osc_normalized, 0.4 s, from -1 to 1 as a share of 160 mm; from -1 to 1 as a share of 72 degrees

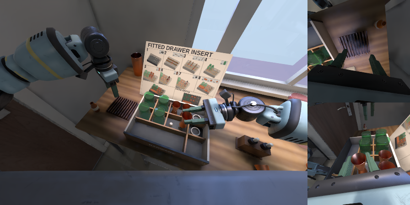R 409 -136 124, 6 94 -34, 100 -7 1, 41. L 538 196 149, -1 6 -100, 76 65 4, 67. Base. Head 0 52. Camera 193 0 493, 62 0 -79, 0 -100 0

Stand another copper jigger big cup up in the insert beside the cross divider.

[0.000, 0.004, -0.190, 0.000, 0.000, 0.000, 0.43, 0.000, 0.000, 0.000, 0.000, 0.000, 0.000, -0.21, 0.000, 0.000, 0.000, 0.000, 0.000]
